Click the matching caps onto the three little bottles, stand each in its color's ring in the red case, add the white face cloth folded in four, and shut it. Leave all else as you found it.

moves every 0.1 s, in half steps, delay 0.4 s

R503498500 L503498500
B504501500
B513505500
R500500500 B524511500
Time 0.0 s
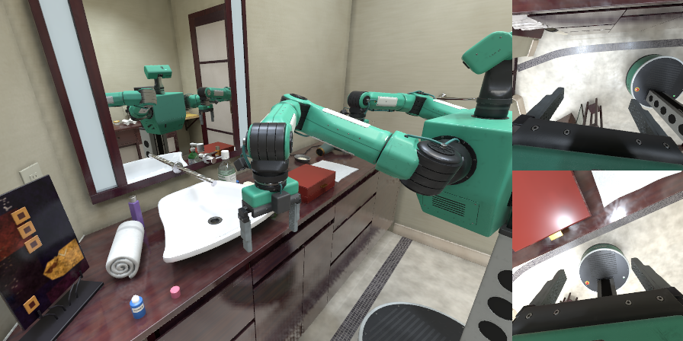C522 R608590526501600500585499552110e693547561 L505589365501600500585499552110e529533453

B535516500
L496502501 B543519500
R500500500 B548520500
B549520500
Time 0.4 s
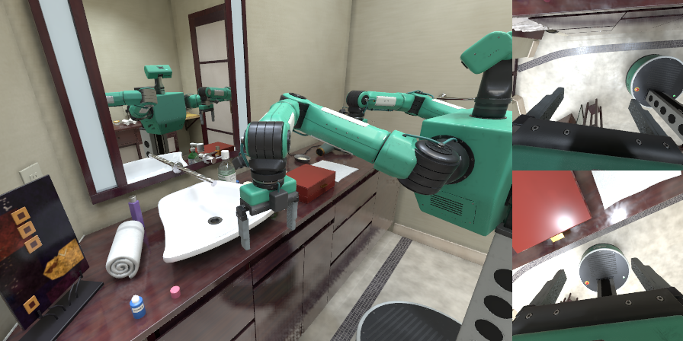C522 R604590529501600500585499552110e688547564 L501588368500600500585500552110e525533457

B547520500
B541518500
B533514500
B522509500
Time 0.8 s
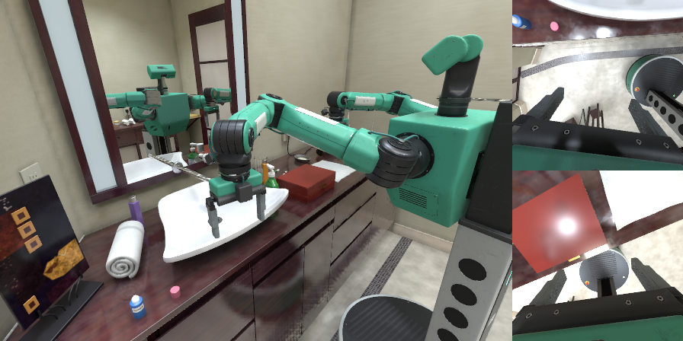C522 R585591542501600500585499552110e671547577 L482589381501600500585499552110e507533470

B510504500
hold
hold
hold
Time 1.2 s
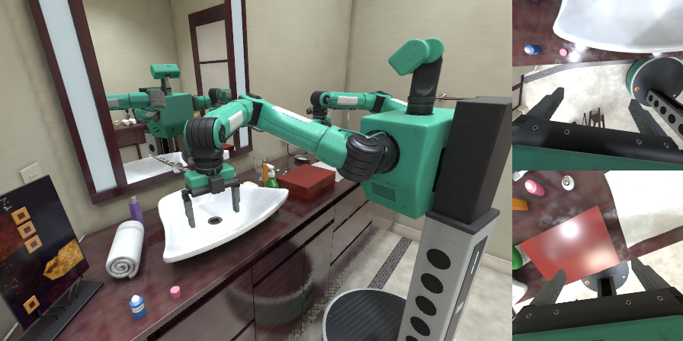C522 R572591551501600500585499552110e658547586 L469589391501600500585499552110e494533478

hold
hold
hold
hold
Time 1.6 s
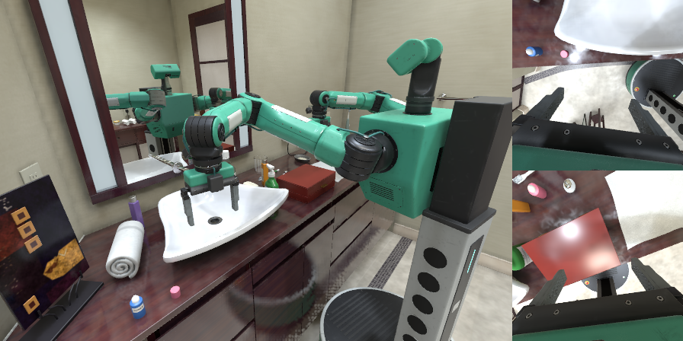C522 R573590551501600500585499552110e657547586 L469589390501600500585499552110e493533479

hold
hold
R506516478505496504460 L484522495505500504460
R511536452512492509460 L464550489510500507460
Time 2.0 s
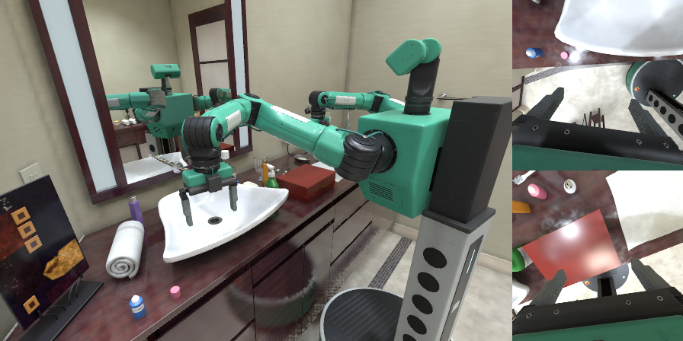C522 R572590551501600500585499552110e657547586 L469589391501600500585499552110e493533479

R516554428518488514469 L448574484516498511460
R518564417520486517500 L437586482520498513468
R519570411518486517500 L431592481522498516500
R520574413516488515500 L430594483522498516500
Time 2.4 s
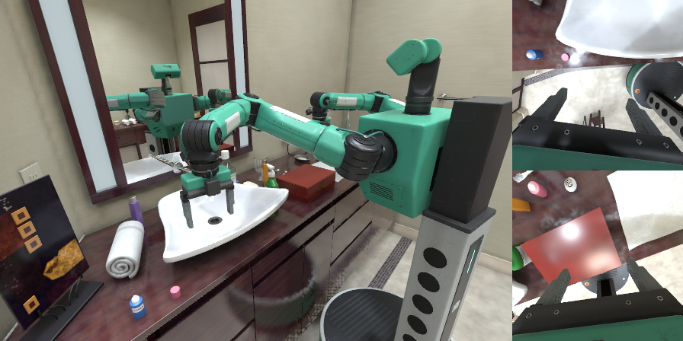C522 R573594547498600504584500554074e657548586 L465594390499600504585499552078e491534476

R519578418519488516500 L431592481521498514500
R516578428520486517500 L434588482519498516500
R510564453519486516500 L446570485515498514500
R506546478515488514500 L463548490512500509500
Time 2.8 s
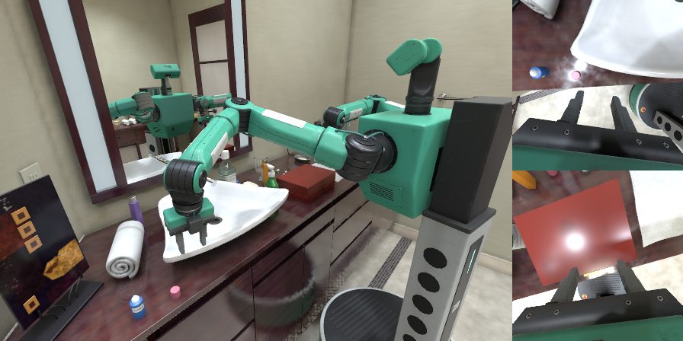C522 R577610528485597518578501562064e650553585 L450614386489598519585499553046e482537461

R504524492 L482522496506500505500
R504508499502498503500
hold
hold
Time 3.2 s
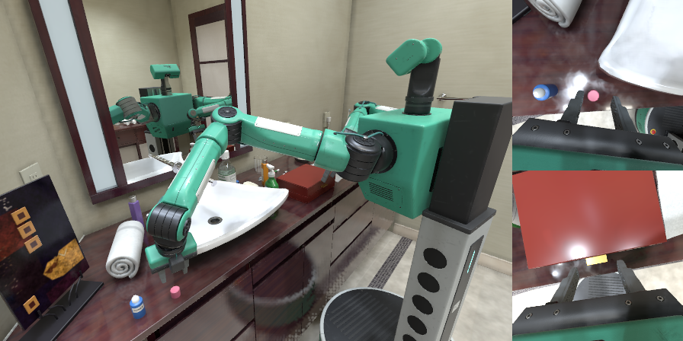C522 R578624517471591529571500570064e639559582 L438631383481593531584499554046e476541446

hold
hold
R503496498 L504496499
hold
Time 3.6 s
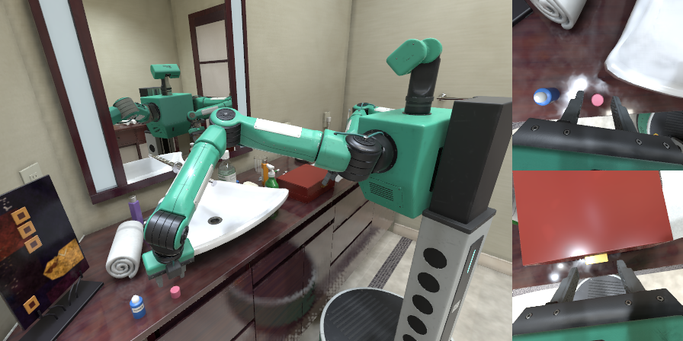C522 R579625517470590530571500571064e638560581 L437631383480593532584500554046e476541445

L503496498
hold
hold
hold
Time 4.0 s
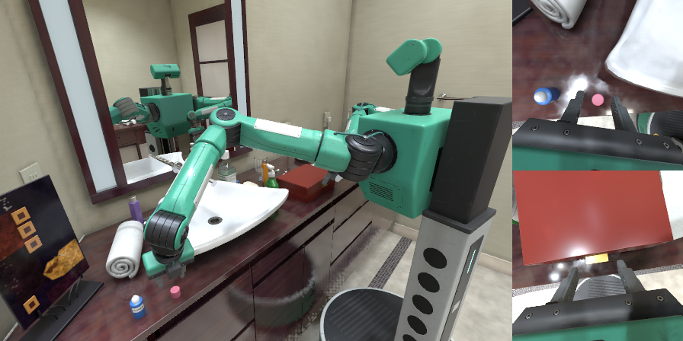C522 R579625517470590530571500571064e638560581 L438631383480593531584500554046e476541445

L509526498
L513552498500500503500
L510552497
L504534499500500500500
L503516500
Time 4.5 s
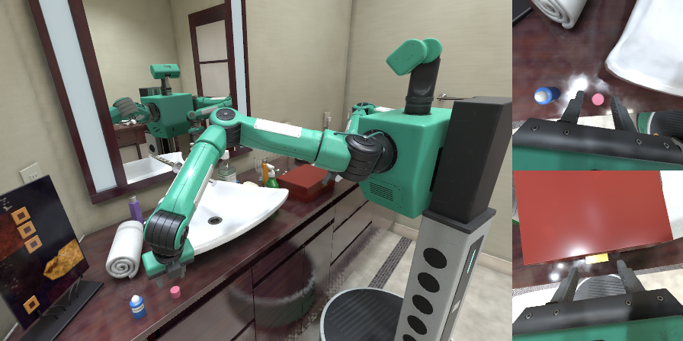C522 R579625517470590530571500571064e638560581 L438633382480593532584500554046e476542444

hold
hold
hold
L502498499500500500460
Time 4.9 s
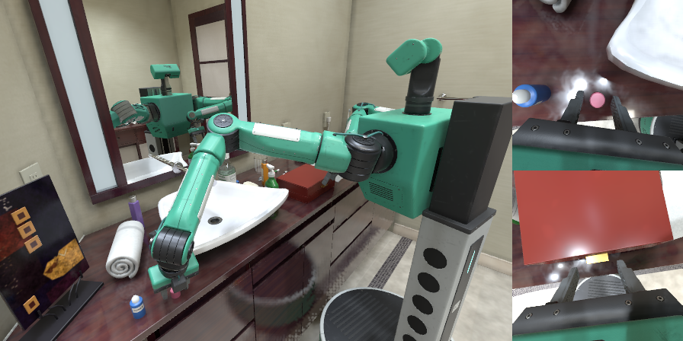C522 R579625517470590530571500571064e638560581 L439642382479593531584500554046e475545442

L502498499500500500460
L503496498500500500460
L504496499500500500475
L503492500
L503462500
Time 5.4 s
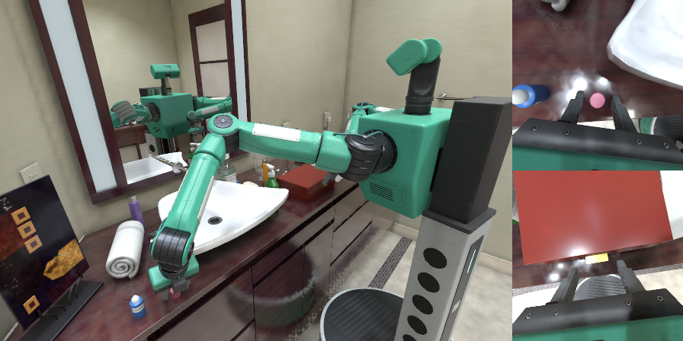C522 R579625517470590530571500571064e638560581 L439642382479593531584500554025e475546442

L508426497499500498500
L532400479493504490500
L562392459483508478500
L595408437474510465500
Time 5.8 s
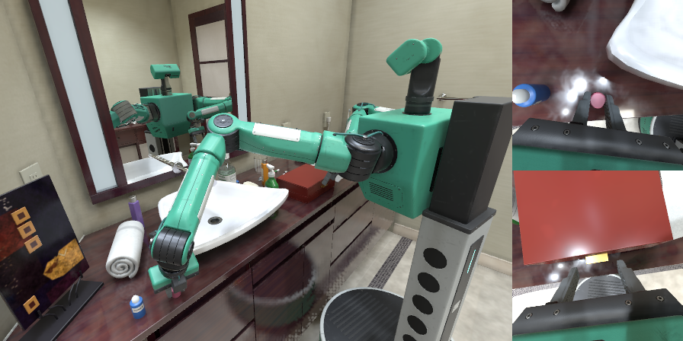C522 R579625517470590530571500571064e638560581 L439639382480593531584500554024e475544443

L618426424468512454500
R502498499 L626422424466510448500
L624408432465506446500
L618392447466502448500
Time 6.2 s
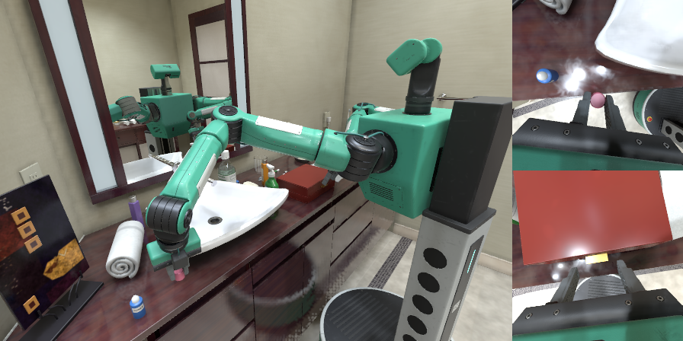C522 R579625517470590530571500571064e638560581 L451618374495598520586494551024e477540449

L610380460467498449500
L602370476470496453500
L595364494473492453500
L586360511472488456500
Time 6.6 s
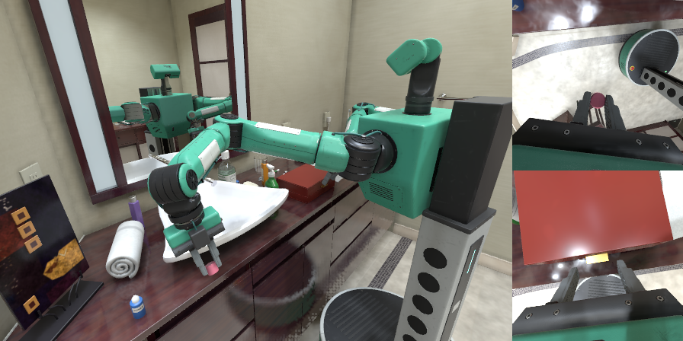C522 R579625517470590530571500571064e638559581 L477599360533594496582474550024e477548453

L579358526472486459500
L572358543473484460500
L564362559475482464500
L558368574475480466500
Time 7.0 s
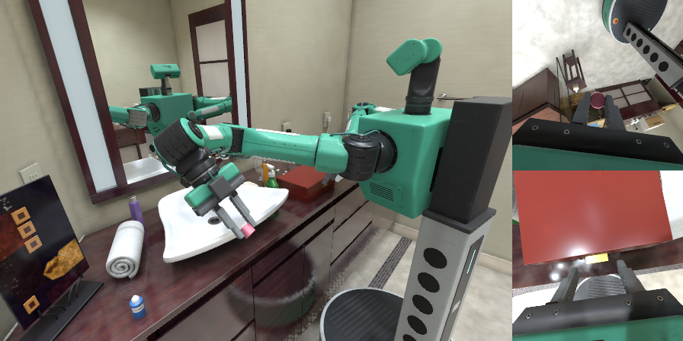C522 R579625517470590530571500571064e638559581 L496570358562576480568461562024e477555456

L553374585476478471500
L548382599476478475500
L544390609478476477500
L540402617477476480500
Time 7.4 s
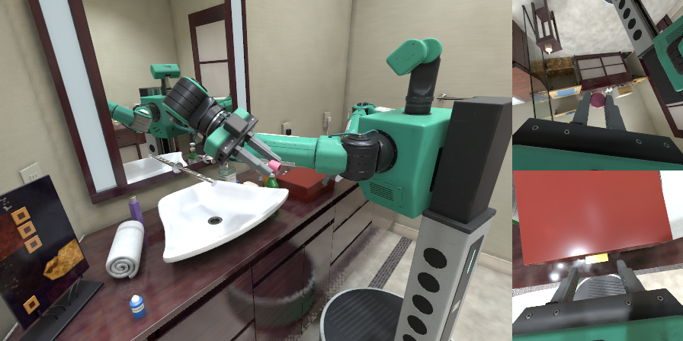C522 R579625517470590530571500571064e638559581 L510541371581553476549459577024e478561460

L536412625478474484500
L535424634478474487500e514516529
L534436639478474491500e517512532
L536448645479476496500e519514536
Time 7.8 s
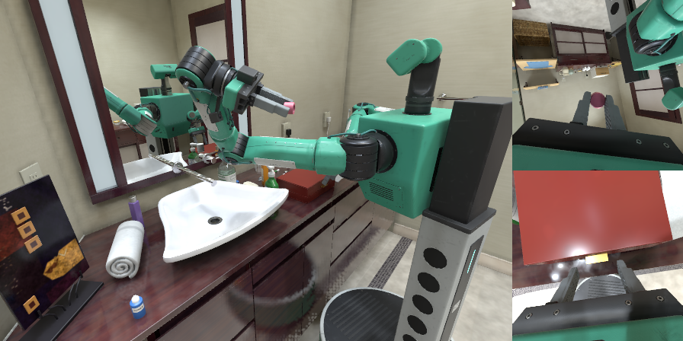C522 R579625517470590530571500571064e638559581 L519517394592535483530467590024e480565464

L535458648480476497500
L534470649480476500500
L534482649482476503500e500532497
L535496651482478506500e479538456
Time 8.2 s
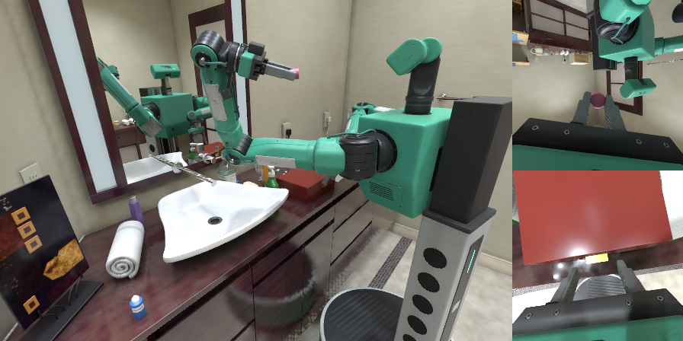C522 R579625517470590530571500571064e638559581 L525503424596528494511482598024e483567471

L534508649482478509500e473528443
L537520647484478512500e478512454
L541530649484480515500e483498463
L541540646485482516500e493490488
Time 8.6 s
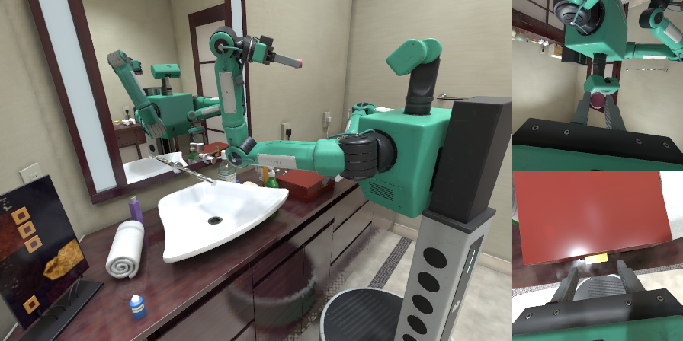C522 R579625517470590530571500571064e638559581 L532499457595530505496496600024e483572471

L539550640486484521500e498484501
L542560636487486522500e504482512
L542568631486486525500e505474514
L544578622487490530500e511474524
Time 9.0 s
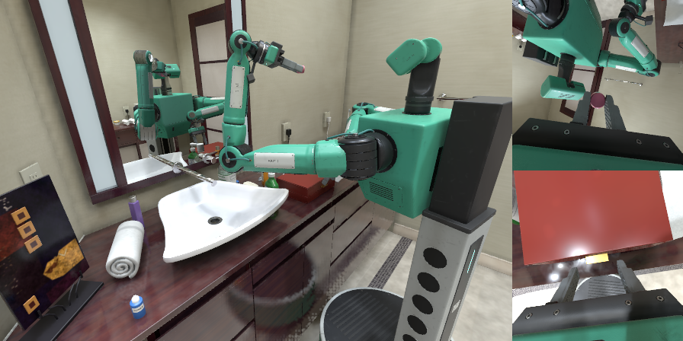C522 R579625517470590530571500571064e638560581 L540506488590542512483508598024e480572465

L542586616488492531500e512470526
L539596613489492533500e515474534
Re504500502 L534604607490494537500e519470536
L527612600490498540500e524468539
